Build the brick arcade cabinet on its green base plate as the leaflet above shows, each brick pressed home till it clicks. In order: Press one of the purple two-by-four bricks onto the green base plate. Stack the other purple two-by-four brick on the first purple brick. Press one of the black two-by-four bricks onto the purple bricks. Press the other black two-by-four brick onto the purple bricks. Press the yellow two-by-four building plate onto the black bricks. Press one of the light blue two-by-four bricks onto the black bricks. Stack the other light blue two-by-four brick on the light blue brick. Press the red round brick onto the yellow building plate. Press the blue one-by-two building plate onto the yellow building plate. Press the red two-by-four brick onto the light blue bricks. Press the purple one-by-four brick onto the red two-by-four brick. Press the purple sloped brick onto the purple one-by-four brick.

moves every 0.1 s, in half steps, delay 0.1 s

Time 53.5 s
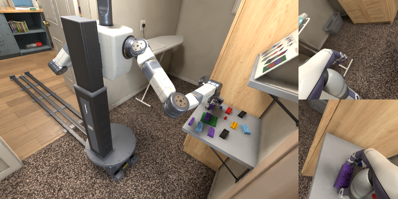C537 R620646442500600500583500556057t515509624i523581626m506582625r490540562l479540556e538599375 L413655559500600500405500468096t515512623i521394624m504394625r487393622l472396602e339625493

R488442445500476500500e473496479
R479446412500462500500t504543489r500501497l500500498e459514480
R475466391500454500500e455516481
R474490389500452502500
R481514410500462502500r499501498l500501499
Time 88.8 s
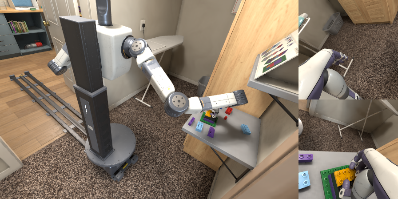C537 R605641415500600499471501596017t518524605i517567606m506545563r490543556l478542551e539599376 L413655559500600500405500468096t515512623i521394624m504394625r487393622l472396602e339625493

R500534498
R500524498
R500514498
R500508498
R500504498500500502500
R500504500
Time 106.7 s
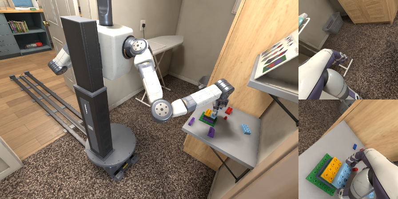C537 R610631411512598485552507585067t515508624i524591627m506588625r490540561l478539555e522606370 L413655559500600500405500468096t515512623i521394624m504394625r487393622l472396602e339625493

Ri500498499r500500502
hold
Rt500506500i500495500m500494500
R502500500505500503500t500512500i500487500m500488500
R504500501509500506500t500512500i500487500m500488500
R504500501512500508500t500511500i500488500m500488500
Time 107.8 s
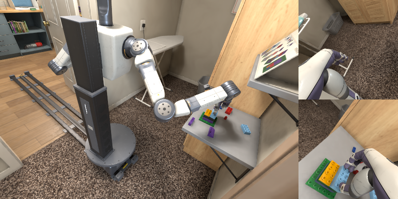C537 R611630412502600496551502586035t515522624i524572625m506571625r490540566l479539559e525606372 L413655559500600500405500468096t515512623i521394624m504394625r487393622l472396602e339625493

Rt500508498i499495499m500496499r500500499l500501499
R500500500502502502500t500498501i500500501m500501501r500500501l500501500
R500506500
R500512500t500496501r500500501
R500516500m500501500
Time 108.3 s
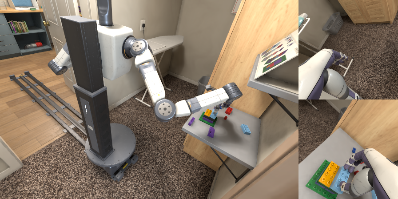C537 R611631412500600500552500585031t515524625i524570626m506570625r490540566l478540559e526606373 L413655559500600500405500468096t515512623i521394624m504394625r487393622l472396602e339625493

R500522500
R500530498e493502497
R502534498
R501536496
R503540495t499501500
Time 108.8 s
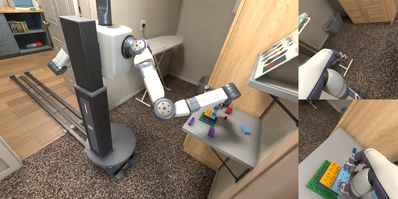C537 R611631412501600500552499586032t516522624i524570626m506569625r490540566l478540559e526606372 L412655559500600500405500468096t515512623i521394624m504394625r487393622l472396602e339625493

Ri500501499
R503538495m500502501
R501526494t499500501i500500499m500501501
R501514494t500506500i500497500m500498500r500500499l501500499
R503498495t501513498i499493499m500494499r500500497l501500498
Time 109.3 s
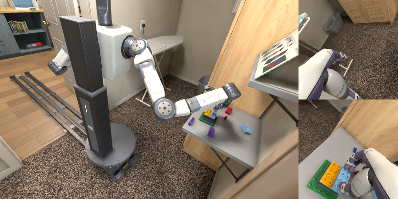C537 R611631412500600499552500586032t516523624i524570625m506570625r490540566l478540559e526605372 L413655559500600500405500468096t515512623i521394624m504394625r487393622l472396602e339625493

R502488498t501517496i499490499m500492498l501500497
R500484500t499496501i500502501m500503501r500500501l500499501
Ri501506501l500500502
Rl500500502
Rl500500501
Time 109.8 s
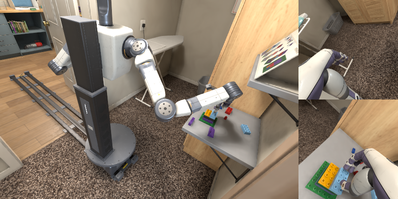C537 R611629412500600500552500585028t515526624i524569625m506569625r490540566l479539559e526605372 L413655559500600500405500468096t515512623i521394624m504394625r487393622l472396602e339625493

hold
R505498497500504500500t500493500i500507500m500507500 L500500500
R523488491500514500500t500489500i500511500m500511500
R546484484500530500500
R569494477500548500500
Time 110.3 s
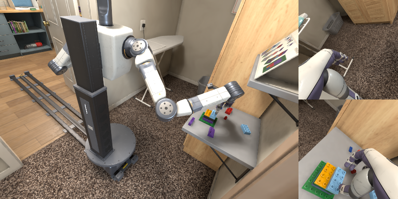C537 R615628410500600500558500581047t515516625i524578625m506578625r490540566l479539560e527605372 L413655559500600500405500468096t515512623i521394624m504394625r487393622l472396602e339625493

R584504472500560500500
R591512468498566500500
R591518468498568500500
R591524468500568498500
R591528468500568498500
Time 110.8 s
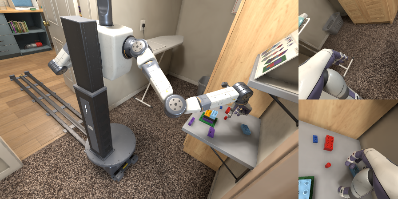C537 R637630403499600501593501537053t515513625i524581625m506581625r490540566l479539560e537601376 L413655559500600500405500468096t515512623i521394624m504394625r487393622l472396602e339625493

R589532469498566498500
R584536472498560498500e559468535
R567540478498546498500
R543536483498530498500
R521520491
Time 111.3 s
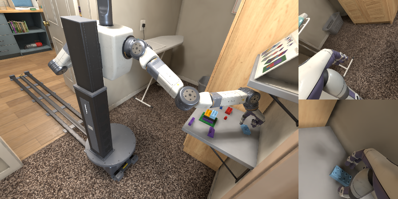C537 R658639396499600500599501488053t515513625i524581625m506581625r490540566l479539560e551595385 L413655559500600500405500468096t515512623i521394624m504394625r487393622l472396602e339625493

R505506497500504498500
hold
hold
R500514500t500507500i500495500m500495500
R500526500
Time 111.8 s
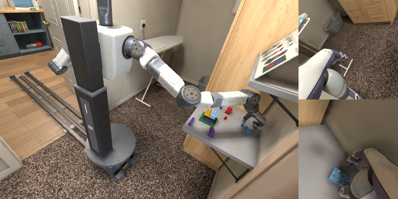C537 R659641395500600500599500484053t515513625i524581625m506581625r490540566l479539560e553594386 L413655559500600500405500468096t515512623i521394624m504394625r487393622l472396602e339625493

R500528500i500495500m500495500
R500522500t500505500i500495500m500495500
R500516500t500504500i500495500m500495500
R498510500t500504500i500495500m500495500
Rt500505500i500495500m500495500
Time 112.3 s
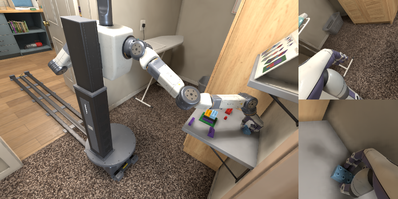C537 R659647395500600500599500484036t515522625i524572625m506572625r490540566l479539560e553596387 L413655559500600500405500468096t515512623i521394624m504394625r487393622l472396602e339625493

R500500500t500505500i500496500m500495500
Rt500505500i500495500m500495500
Rt501507498i499497499m500497499
Rt502523493i498491497m500490496r500500497l500500498
Rt504536485i498484495m499484493l501500497
Rt504539483i498481494m499481492r500500497
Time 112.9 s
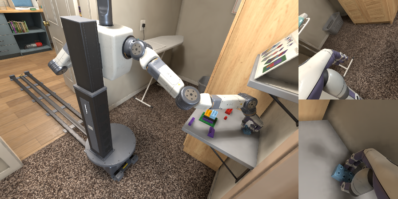C537 R659647395500600500599500484027t515526624i523568625m506568625r490540566l479539559e553596387 L413655559500600500405500468096t515512623i521394624m504394625r487393622l472396602e339625493

Ri498480493m499480491r500500497l501501497
R498498500r500500497
R487484505500502500500t504538483r500500497l500500498
R470468511500506500500r500500497l500500498
R447456520500514500500
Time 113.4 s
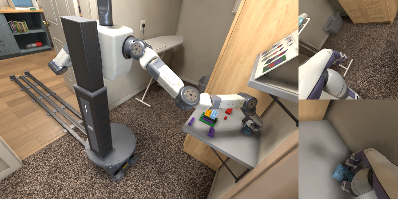C537 R658646395500600500599500483025t515528624i524568625m507568625r490540561l479540555e552596387 L413655559500600500405500468096t515512623i521394624m504394625r487393622l472396602e339625493

R426452526500520502500i497480494r500501497l500501498
R413452531500524500500e450520466
R407456532500526500500
R403462533500528502500r500501499l500501499
R403466533500528502500
